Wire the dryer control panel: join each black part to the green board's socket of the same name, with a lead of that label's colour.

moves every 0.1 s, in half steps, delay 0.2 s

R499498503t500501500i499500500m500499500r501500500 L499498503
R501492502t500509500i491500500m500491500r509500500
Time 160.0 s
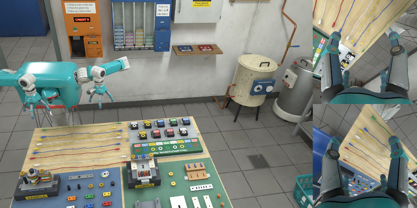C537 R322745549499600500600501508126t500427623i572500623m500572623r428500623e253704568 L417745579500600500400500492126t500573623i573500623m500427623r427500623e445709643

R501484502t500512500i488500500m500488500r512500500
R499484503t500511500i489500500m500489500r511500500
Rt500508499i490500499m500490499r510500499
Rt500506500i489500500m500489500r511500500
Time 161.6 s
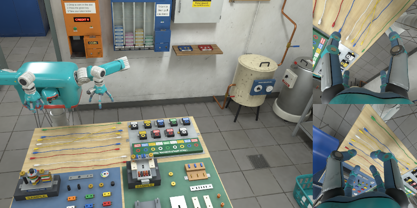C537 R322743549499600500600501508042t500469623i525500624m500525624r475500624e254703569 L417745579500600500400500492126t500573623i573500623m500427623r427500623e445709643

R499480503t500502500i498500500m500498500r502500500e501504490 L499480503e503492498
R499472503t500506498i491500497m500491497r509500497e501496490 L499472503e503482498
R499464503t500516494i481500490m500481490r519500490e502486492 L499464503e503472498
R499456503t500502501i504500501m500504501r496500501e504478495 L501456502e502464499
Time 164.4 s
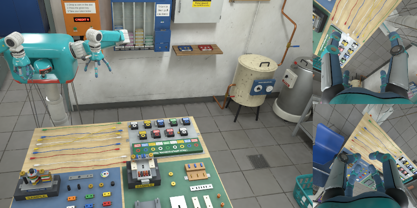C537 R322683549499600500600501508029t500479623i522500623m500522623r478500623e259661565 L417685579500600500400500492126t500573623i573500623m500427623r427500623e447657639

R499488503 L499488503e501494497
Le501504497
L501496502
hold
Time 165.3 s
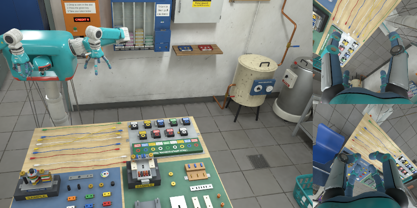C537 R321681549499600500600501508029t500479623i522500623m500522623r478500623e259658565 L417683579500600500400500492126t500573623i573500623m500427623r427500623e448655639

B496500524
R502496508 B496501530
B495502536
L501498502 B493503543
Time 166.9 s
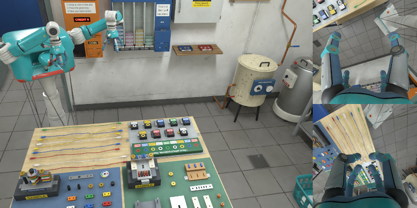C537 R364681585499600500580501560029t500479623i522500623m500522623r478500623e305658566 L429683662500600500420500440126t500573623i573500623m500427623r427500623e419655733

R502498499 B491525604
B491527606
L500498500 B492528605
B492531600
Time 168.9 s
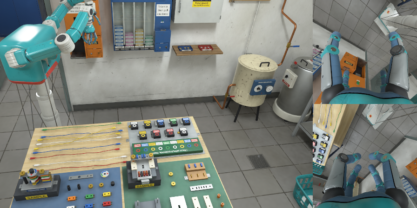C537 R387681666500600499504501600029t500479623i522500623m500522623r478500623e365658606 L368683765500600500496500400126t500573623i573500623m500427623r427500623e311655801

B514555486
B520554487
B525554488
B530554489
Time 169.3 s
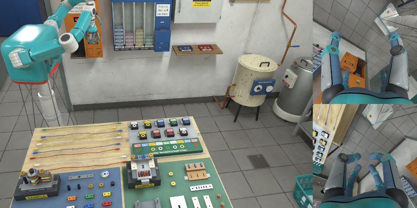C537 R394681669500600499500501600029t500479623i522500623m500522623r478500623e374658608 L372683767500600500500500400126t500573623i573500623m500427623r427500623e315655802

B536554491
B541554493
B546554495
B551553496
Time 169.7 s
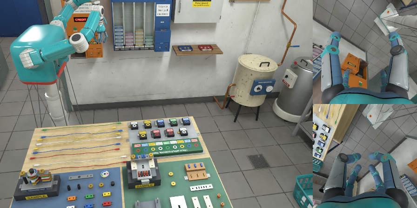C537 R410681672500600499497501600029t500479623i522500623m500522623r478500623e394658611 L385683769500600500503500400126t500573623i573500623m500427623r427500623e328655802

B555553497
B559553498
B562553499
B564552500
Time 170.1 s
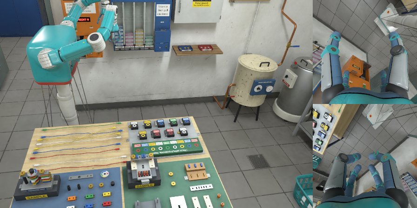C537 R435681679500600499492501600029t500479623i522500623m500522623r478500623e423658617 L404683774500600500508500400126t500573623i573500623m500427623r427500623e346655804

B566552500
B568552501
B569551501
B570551501
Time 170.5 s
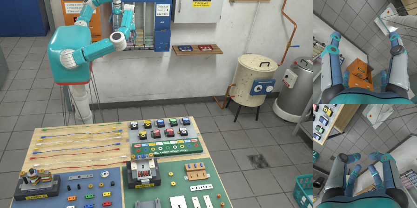C537 R464681688500600499486501599029t500479623i522500623m500522623r478500623e456658625 L428683781500600500515500401126t500573623i573500623m500427623r427500623e368655808

B569551500
B569551500
B569550500
B567550499
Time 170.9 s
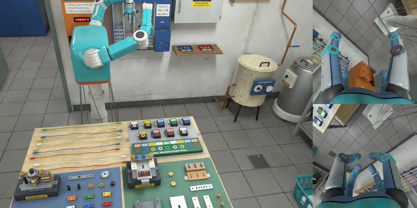C537 R495681700500600499479501598029t500479623i522500623m500522623r478500623e491658637 L452683791500600500521500402126t500573623i573500623m500427623r427500623e390655813

B566550498
B564550497
B561550496
B559549495
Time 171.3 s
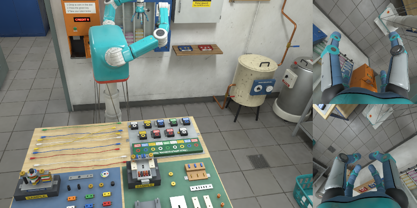C537 R522681713500600499473501596029t500479623i522500623m500522623r478500623e521658649 L473683800500600500528500404126t500573623i573500623m500427623r427500623e410655818

B555549494
B551549493
B547549491
B542549489
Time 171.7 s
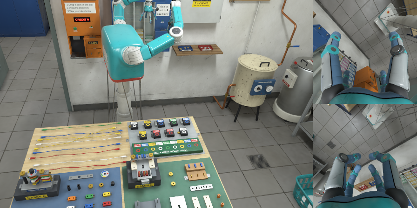C537 R543681724500600499468501595029t500479623i522500623m500522623r478500623e544658660 L490683809500600500532500405126t500573623i573500623m500427623r427500623e425655824

B537549487
B532549486
R496496497 B526549484
B520549482
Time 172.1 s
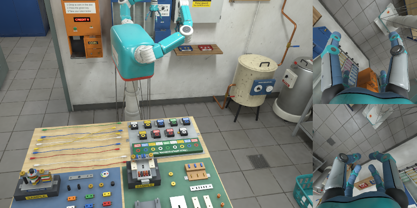C537 R556681732500600499465501594029t500479623i522500623m500522623r478500623e558658667 L501683815500600500535500406126t500573623i573500623m500427623r427500623e434655827

B514549480
L495496496
hold
hold
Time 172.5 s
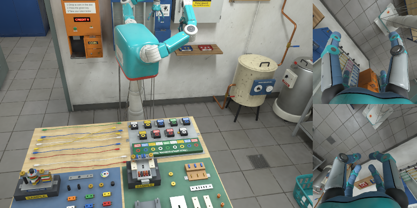C537 R561681734500600499465501594029t500479623i522500623m500522623r478500623e562658667 L505683817500600500536500407126t500573623i573500623m500427623r427500623e441655830

L498498501
hold
hold
hold
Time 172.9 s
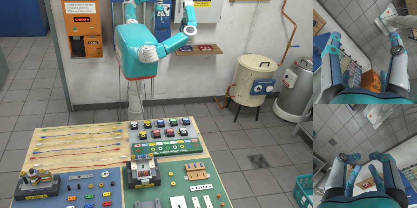C537 R562681731500600499468501595029t500479623i522500623m500522623r478500623e561658666 L509683816499600500532500405126t500573623i573500623m500427623r427500623e442655830

hold
hold
R498498501
B500500497
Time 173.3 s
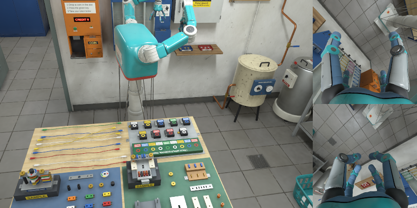C537 R561681731500600499467501594029t500479623i522500623m500522623r478500623e562658666 L508683816500600500533500406126t500573623i573500623m500427623r427500623e442655830

B501500486
B506500467
R503496498 L502498499 B509500449
R519502496 L518500499 B508501438
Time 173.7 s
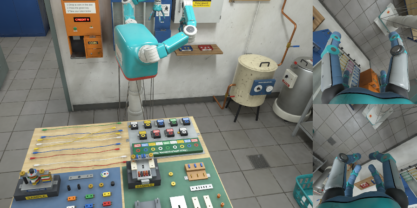C537 R560680730501600499468501595029t500479623i522500623m500522623r478500623e561658663 L507682815500600500532500405126t500573623i573500623m500427623r427500623e445655830

L510498497 B508501430
B508499429
B507496432
B507494433
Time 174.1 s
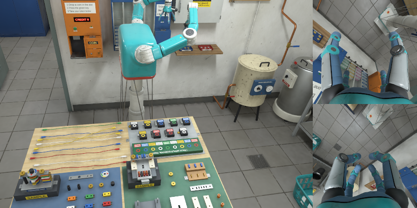C537 R571681713500600499487501599029t500479623i522500623m500522623r478500623e557658647 L535683806500600500514500401126t500573623i573500623m500427623r427500623e477655834

B507493435
B506491444
B505489460
L495498503 B503487478
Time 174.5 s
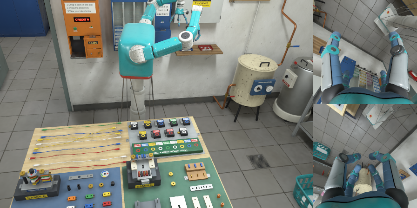C537 R576681693500600499507501600029t500479623i522500623m500522623r478500623e549658632 L561683792500600500493500400126t500573623i573500623m500427623r427500623e509655831

R495498503 B501485490
R491496505 L489496504 B501485489
B501485479
R499498498 L499498498 B500485466
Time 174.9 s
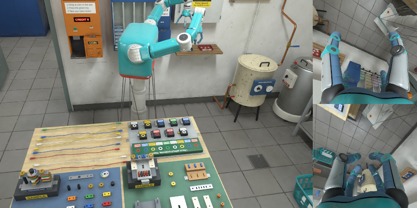C537 R577681688500600499513501599029t500479623i522500623m500522623r478500623e547658630 L567683788500600500488500401126t500573623i573500623m500427623r427500623e514655830

L504498495 B499484451
R500498496 B499484438
B499483428
R501498497 B499481423
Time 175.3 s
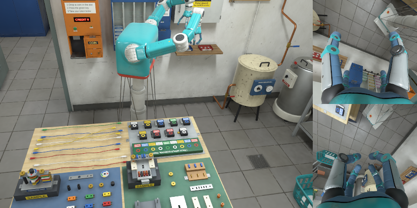C537 R574681680500600499522501598029t500479623i522500623m500522623r478500623e539658623 L574683780500600500478500402126t500573623i573500623m500427623r427500623e529655825

L502498499 B499480422
B499478424
B498476429
B499474438
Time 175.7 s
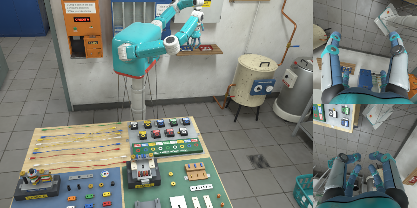C537 R569681660500600499542501591029t500479623i522500623m500522623r478500623e522658612 L590683758500600500458500409126t500573623i573500623m500427623r427500623e556655812

B499472447
L499500498 B500470465
B501469478
R498496505
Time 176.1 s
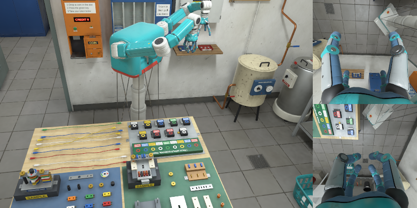C537 R563681645500600500556501583029t500479623i522500623m500522623r478500623e509658606 L599683739500600500444500417126t500573623i573500623m500427623r427500623e573655799

L497496504
hold
L494496506
hold
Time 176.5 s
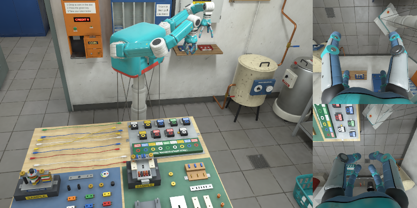C537 R562681642499600500559501581029t500479623i522500623m500522623r478500623e508658606 L601683735500600500441500419126t500573623i573500623m500427623r427500623e575655798

hold
hold
B500500500
R498500501502502499500
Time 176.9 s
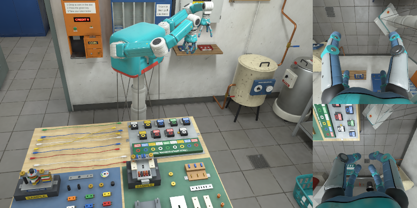C537 R562681643500600499559501581029t500479623i522500623m500522623r478500623e509658606 L601683736500600500442500419126t500573623i573500623m500427623r427500623e574655798

R498502497504506500500
R498508492507508501500 L497496502
R501514486511512503500
R504518479515518503500
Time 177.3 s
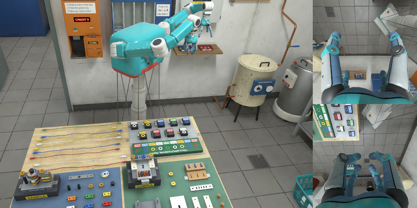C537 R562682643500600502561499580029t500479623i522500623m500522623r478500623e508659604 L600683736500600500442500419126t500573623i573500623m500427623r427500623e574655798

R504522475518524504500 L499498498
R503530473521526504500
R501534469524530505500
R501538465527534508500
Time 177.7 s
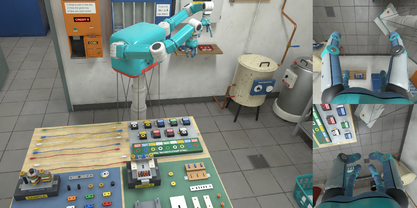C537 R563687638498599514572492569029t500479623i522500623m500522623r478500623e507666598 L601683736500600500442500419126t500573623i573500623m500427623r427500623e574655798

R502542458529540511500
R500548454530544513500e476570456
R495554450531548515500
R493558447533550518500
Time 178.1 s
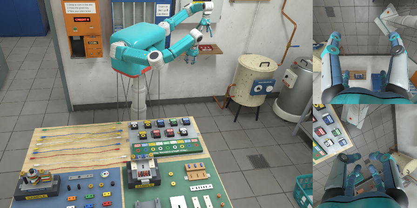C537 R564696630498594535589485543029t500479623i522500623m500522623r478500623e502679588 L601683736500600500442500419126t500573623i573500623m500427623r427500623e574655798

R488560442534554520500
R485566437536558523500
R479570434537560525500
R473574431536562528500e428588469
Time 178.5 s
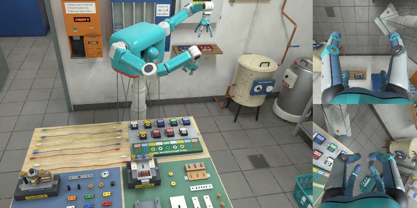C537 R562710618505582557600493501029t500479623i522500623m500522623r478500623e492696578 L601683736500600500442500419126t500573623i573500623m500427623r427500623e574655798

R464576426536564532500
R456580426538564536500 L497496504
R449582425538564536500 L497496504
R439584424538566539500
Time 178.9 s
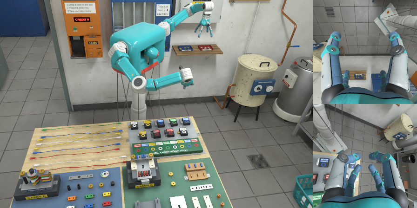C537 R556727603520566573587522456029t500479623i522500623m500522623r478500623e474714572 L601683736500600500442500419126t500573623i573500623m500427623r427500623e574655798

R430584424537566541500
R421584425537566541500
R413582427537564541500e389546511
R406580431537564541500
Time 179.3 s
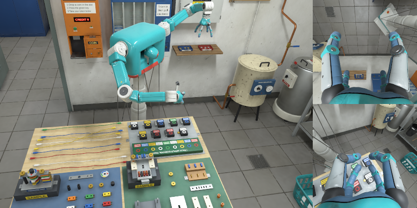C537 R543746586540553575545559433029t500479623i522500623m500522623r478500623e450726570 L601683736500600500442500419126t500573623i573500623m500427623r427500623e574655798

R399576435534562541500
R393570440534560541500
R389564445533560539500
R388556451532558537500
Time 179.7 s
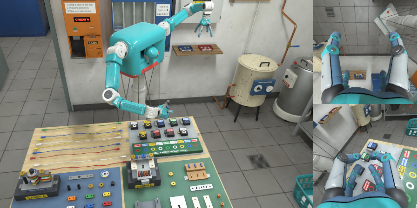C537 R522764570558550564491582444029t500479623i522500623m500522623r478500623e426732574 L601683736500600500442500419126t500573623i573500623m500427623r427500623e574655798

R388548455529554536500
R388542459527552533500
R391536465525550532500
R397530471523546529500e429478528
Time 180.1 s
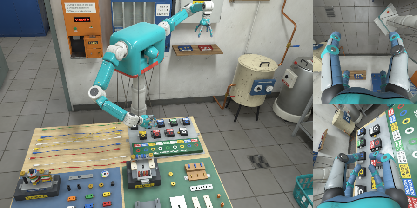C537 R497776559568555548449583478029t500479623i522500623m500522623r478500623e404729579 L600683736500600500442500419126t500573623i573500623m500427623r427500623e574655798

R401524475522544527500
R408518478521540525500
R414512482517538522500
R422508484513534520500
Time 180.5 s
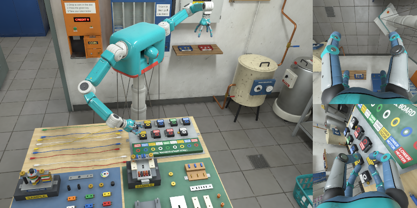C537 R474783552570563533430570513029t500479623i522500623m500522623r478500623e390723585 L600683736500600500442500419126t500573623i573500623m500427623r427500623e574655798

R430504486512530518500
R437502489511528516500
R446500494510524513500
R456500495508520510500
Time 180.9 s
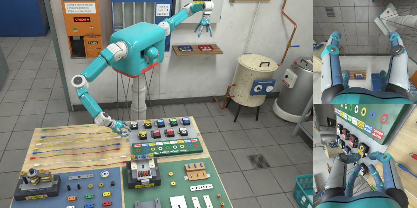C537 R457785548567571523427557539029t500479623i522500623m500522623r478500623e381715588 L600683736500600500442500419126t500573623i573500623m500427623r427500623e574655798

R465500494507516508500
R472498495507512508500
R480498497503508505500
R488498500502506503500
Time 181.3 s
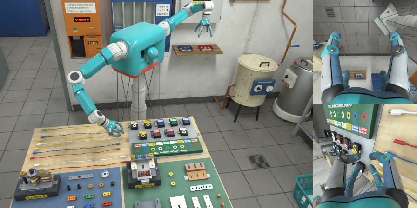C537 R448785547565574517430549553029t500479623i522500623m500522623r478500623e377711590 L600683736500600500442500419126t500573623i573500623m500427623r427500623e574655798

hold
hold
hold
hold
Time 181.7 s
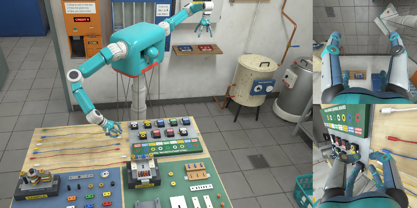C537 R446785547563576516431546556029t500479623i522500623m500522623r478500623e376710590 L600683736500600500442500419126t500573623i573500623m500427623r427500623e574655798

R497514486
R494534473499498498500
R492554465
R492566461500498500500
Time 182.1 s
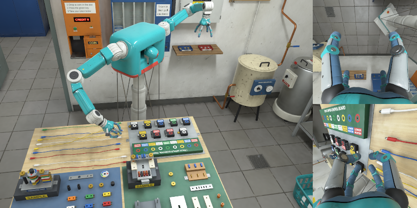C537 R446788544564575516431546556029t500479623i522500623m500522623r478500623e379714589 L600683736500600500442500419126t500573623i573500623m500427623r427500623e574655798

R495574466
R496572477498498501500
R498558488
R497540495
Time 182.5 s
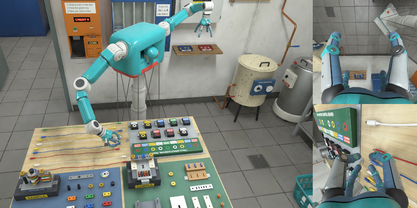C537 R444803537564575517430547554029t500479623i522500623m500522623r478500623e391727586 L601683736500600500442500419126t500573623i573500623m500427623r427500623e574655798

R499520498
hold
hold
hold
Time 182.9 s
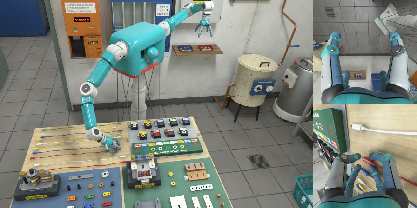C537 R444811536564575517430547554029t500479623i522500623m500521623r478500623e396731585 L600683736500600500442500419126t500573623i573500623m500427623r427500623e574655798

R498502501
R498506501
R498506501m500501501
hold
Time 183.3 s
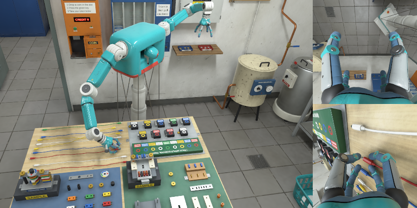C537 R444811536564575517430547554028t500479623i521500623m500521622r478500623e397731585 L601683736500600500442500419126t500573623i573500623m500427623r427500623e574655798

Ri502500501m500503502
hold
Ri503500502m500504502
Rm500505502
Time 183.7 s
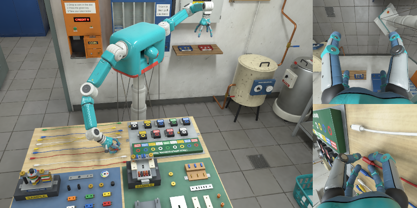C537 R444811536564575517430547554027t500479623i520500622m500519622r478500623e397731585 L601683736500600500442500419126t500573623i573500623m500427623r427500623e574655798

Rt500505500i497500501m500498501r505500500
Ri496500501m500497501
Rt500506499i496500500m500496500
R501504502t500506500i495500500m500496500r505500500
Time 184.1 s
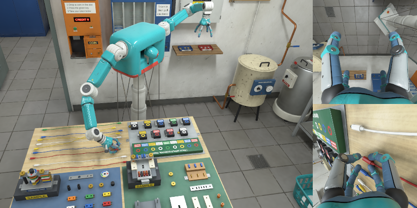C537 R444811536563575517430547554023t500481623i518500623m500518623r480500623e397731585 L600683736500600500442500419126t500573623i573500623m500427623r427500623e574655798

Rt500505500i501500500m500501500r505500500
Rt500505500r505500500
Rt500505500r505500500
Rt500505500r505500500
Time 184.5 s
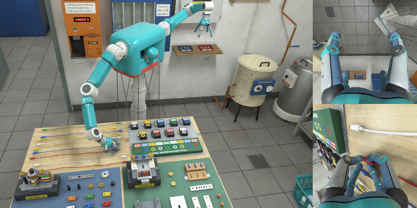C537 R444811535563575517430547554014t500488623i516500623m500515623r485500623e397731585 L600683736500600500442500419126t500573623i573500623m500427623r427500623e574655798

Rt500505500m500502501r505500500
Rt500505500r506500500
Rt500505500r506500500
Rt500500499r507500499
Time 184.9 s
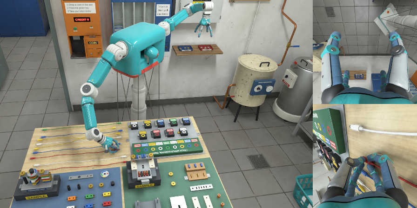C537 R444811535563575517430547554009t500493624i516500622m500516622r490500624e397731585 L600683736500600500442500419126t500573623i573500623m500427623r427500623e574655798

Rt500511493i487500494m500487494r516500490
Rt500523481i470500478m500470479r532500471
Rt500532470i459500461m500460461r540500451
Rt500531469i461500461m500461461r539500451
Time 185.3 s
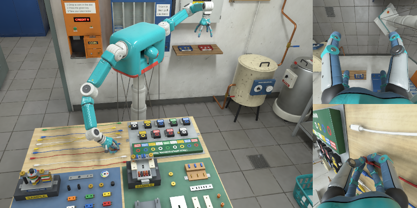C537 R444812536563575517430547554006t500495623i514500622m500514622r494500624e397731585 L600683736500600500442500419126t500573623i573500623m500427623r427500623e574655798

Rt500530472r539500453
hold
hold
hold
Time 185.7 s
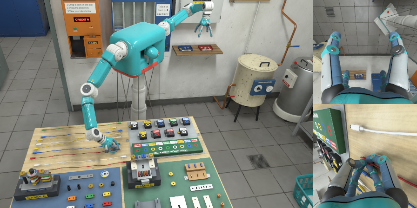C537 R444811536564575517430547554001t500498620i513500621m500513621r495500622e397731585 L601683736500600500442500419126t500573623i573500623m500427623r427500623e574655798

hold
R501476502
R503446501
R511412499495494503500t500526476i463500465m500463465r538500457
R521390500487488505500t500522482i468500474m500468474r533500467
